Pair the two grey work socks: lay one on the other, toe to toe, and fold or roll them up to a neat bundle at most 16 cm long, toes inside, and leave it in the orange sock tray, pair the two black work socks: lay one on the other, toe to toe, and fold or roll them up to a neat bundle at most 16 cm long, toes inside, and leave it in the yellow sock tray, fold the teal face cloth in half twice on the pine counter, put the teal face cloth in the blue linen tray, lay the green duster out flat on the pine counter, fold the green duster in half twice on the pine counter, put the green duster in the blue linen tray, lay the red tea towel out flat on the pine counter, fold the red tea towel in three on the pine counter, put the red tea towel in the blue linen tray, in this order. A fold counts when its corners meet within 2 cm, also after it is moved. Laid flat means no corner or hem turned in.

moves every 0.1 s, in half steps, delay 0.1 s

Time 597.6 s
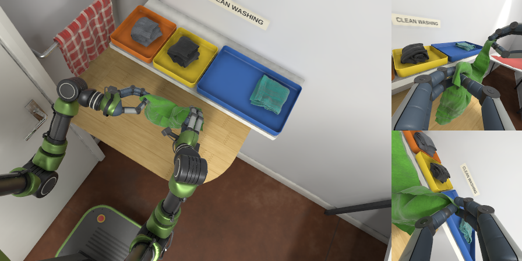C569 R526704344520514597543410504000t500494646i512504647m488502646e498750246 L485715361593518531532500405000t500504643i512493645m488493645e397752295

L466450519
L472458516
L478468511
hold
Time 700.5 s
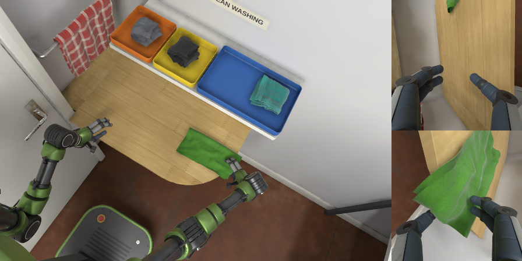C569 R583821330464561570471421554050t500466646i512533647m488533647e529758250 L440790358564550558463586466050t500534645i512467646m488467646e380778257

R498488499
R498480499t500502500i500499500m500499500
R500474497t500505498i500496499m500497499
R500476497t500501500i500499500m500499500
R500478497t500501500i500499500m500499500
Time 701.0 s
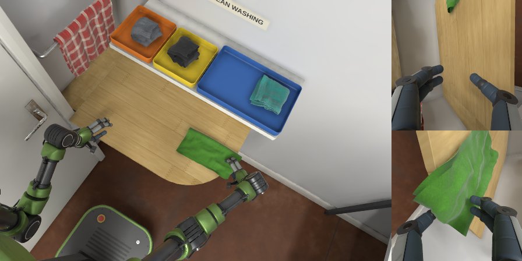C569 R583819330464561570471421554045t500469645i512531646m488531646e529758250 L440790358564550558463586466050t500534645i512467646m488467646e380778257

R500482497t500502500i500497500m500497500
Rt500504499m500497500
R499494494t500503500
R499500494t500502500
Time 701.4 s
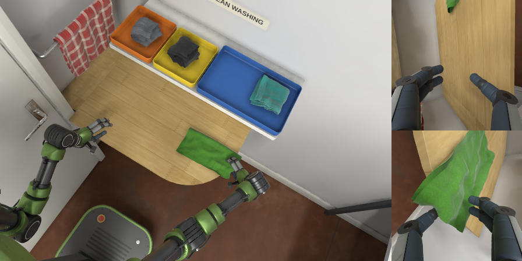C569 R583816330464561570471421554042t500470645i512529646m488529646e529758250 L440790358564550558463586466050t500534645i512467646m488467646e380778257

R501502493t500507499i500495499m500495499
R501504496t500504500i500495500m500495500
R501504496t500504500
R501504496t500502501i500496501m500496501
